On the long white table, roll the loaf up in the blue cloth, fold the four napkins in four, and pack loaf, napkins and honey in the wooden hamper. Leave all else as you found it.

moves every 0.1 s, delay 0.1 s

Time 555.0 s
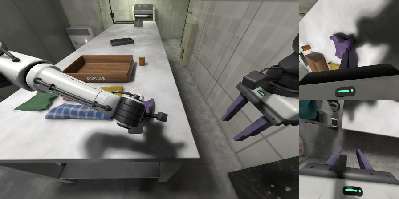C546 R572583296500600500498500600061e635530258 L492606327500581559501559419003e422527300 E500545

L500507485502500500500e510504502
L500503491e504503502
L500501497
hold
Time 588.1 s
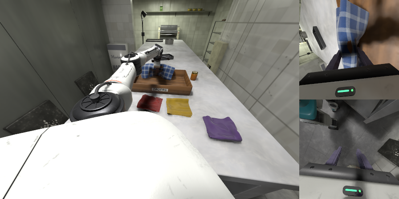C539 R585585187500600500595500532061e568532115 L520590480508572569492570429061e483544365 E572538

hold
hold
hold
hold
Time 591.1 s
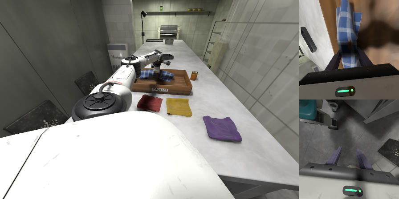C539 R585586187500600500595500532061e568532115 L519603474507579561491562422061e481547365 E572538

L500503495
hold
hold
hold
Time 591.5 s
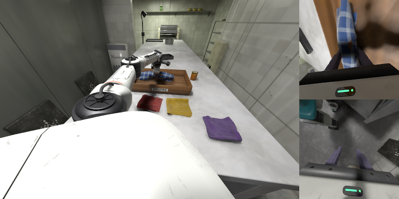C539 R585586187500600500595500532061e568532115 L519605472507581558491558419061e482547365 E572538

hold
hold
L500498500
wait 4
L501501500
L501502499
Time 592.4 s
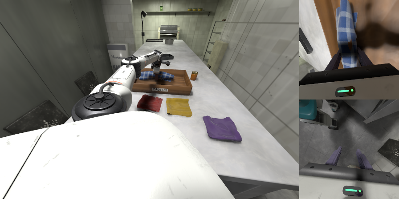C539 R585586187500600500595500532061e568532115 L519605472507581558491558419061e482547365 E572538

L500502499500500501500
L499502499
L500503499
L500502499
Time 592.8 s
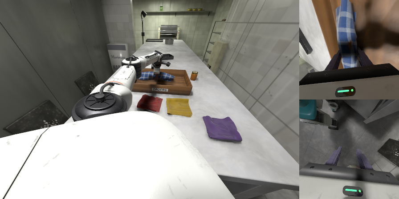C539 R585586187500600500595500532061e568532115 L519606471506582558490558419061e482547365 E572538

L500502499499499500500
L499502499
L500502499
L500502500
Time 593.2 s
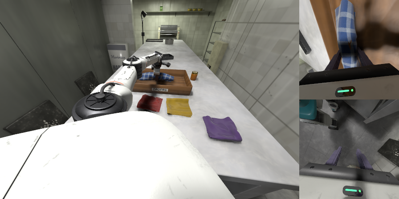C539 R585586187500600500595500532061e568532115 L519607471506582557491557418061e483548365 E572538

hold
hold
L500500500
hold
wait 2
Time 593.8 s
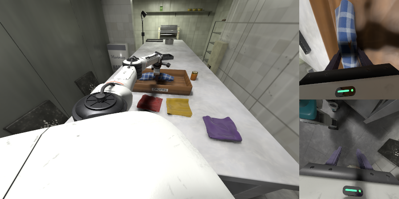C539 R585586187500600500595500532061e568532115 L519608471506582557491557418061e483548365 E572538

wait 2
L501499501500501500510
L501498502500501499509
L501498503
L500497502501500500514
L501499501
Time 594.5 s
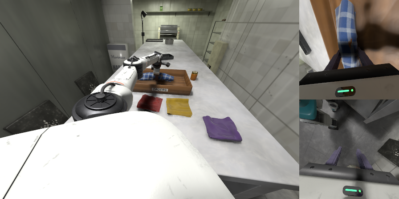C539 R585585187500600500595500532061e568532115 L519607472507582557491557419071e484548365 E572538

L500499503500500500511
L500498503
L500498502500500500512
L500499503
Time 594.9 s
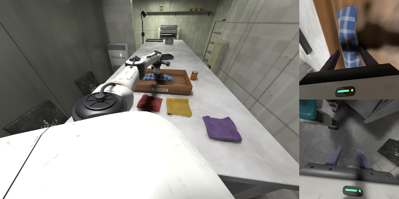C539 R585586187500600500595500532061e568532115 L519606473507582557491557419081e487548365 E572538

L500500502
L501500503
L501499502
hold
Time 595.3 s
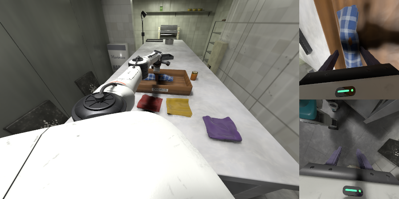C539 R585586187500600500595500532061e568532115 L519606474507582557491557418089e491548364 E572538

hold
hold
hold
hold
L499501501
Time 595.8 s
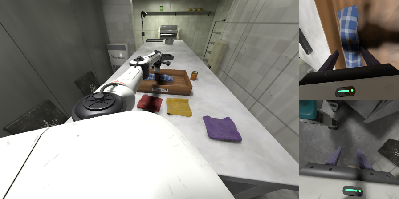C539 R585586187500600500595500532061e568532115 L519606474507582557491557419089e491547364 E572538

hold
hold
L500500500
hold
hold
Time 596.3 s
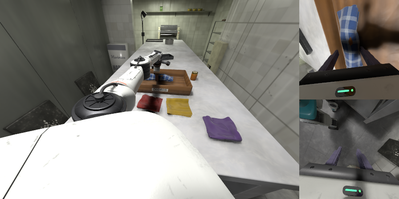C539 R585586187500600500595500532061e568532115 L519606474507582557491557419089e492548364 E572538

hold
L500498499
L499491494
L499483488
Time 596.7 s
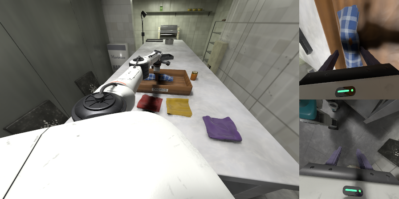C539 R585586187500600500595500532061e568532115 L519605474507582557491557419089e491547364 E572538

L498479485
L498478484
L498478483499500500500
L497479483498500500497
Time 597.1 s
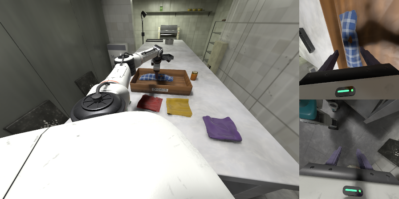C539 R585586187500600500595500532061e568532115 L518596467507582557491558419089e475545365 E572538

L497483480496500501500
L496487476492500501500
L495488474490500501500
L495489473490500501493
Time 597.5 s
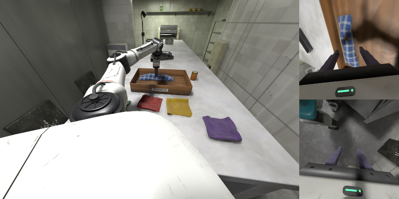C539 R585586187500600500595500532061e568532115 L517588457506586550490551414086e469543364 E572538

L494489473491500502500
L495489474490500502497
L495489474490500501500
L496489474490500501500
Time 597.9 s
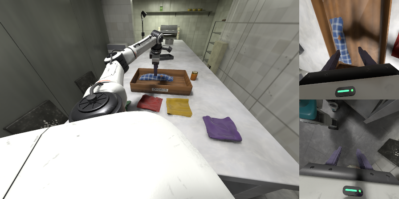C539 R585586187500600500595500532061e568532115 L514583446504592538489538408076e467542364 E572538

L496493482
L499497493
hold
L500500501499500500500
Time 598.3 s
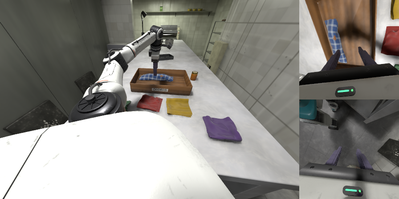C539 R585586187500600500595500532061e568532115 L513581440503595532489532406076e466541364 E572538

hold
hold
L497503484498501501497
L494505469495501501495
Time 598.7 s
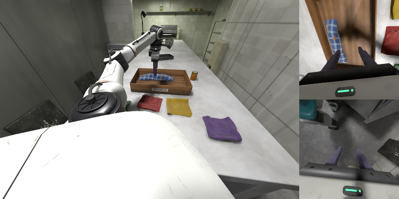C539 R585586187500600500595500532061e568532115 L513581439503595530489531405076e466541364 E572538

L491504464494502501500
L492504463493502501500
L492505463493502501497
L492505463493502501495
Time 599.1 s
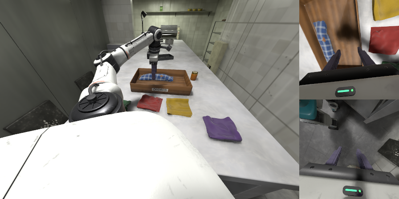C539 R585586187500600500595500532061e568532115 L510583423502597523486523404068e457542361 E572538

L492505463493502501500
Re500499500 L492505463493502502497e485506494
L492505463493502502500
L492505464494502501500
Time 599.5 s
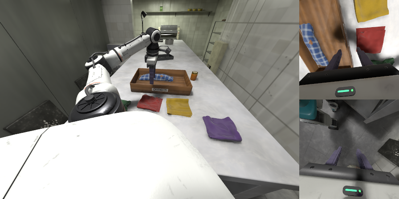C539 R585586187500600500595500532061e568532115 L507585407501599514483514403063e449544358 E572538

L492509464494502501500
L493513466495503501495
L493516467496503501500
L493517468496502500497
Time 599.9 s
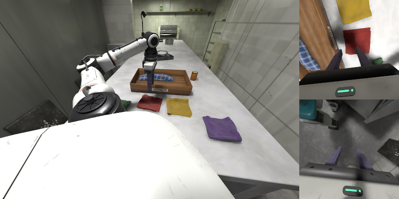C539 R585586187500600500595500532061e568532115 L504589392500600508479508403058e441546355 E572538

L493517468496502500500
L493517468496502500500
L493517468496502500500e486506489
L493515470496502501500
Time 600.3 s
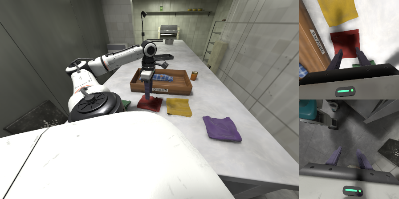C539 R585586187500600500595500532061e568532115 L501597378500600503476503403055e434547350 E572538

L497509482498502500500
L499503494499501500497
hold
hold
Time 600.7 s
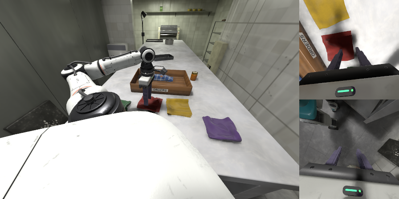C539 R585586187500600500595500532061e568532115 L499601371500600501474500404055e430549347 E572538

hold
hold
hold
L500507500
L500514500500500500496
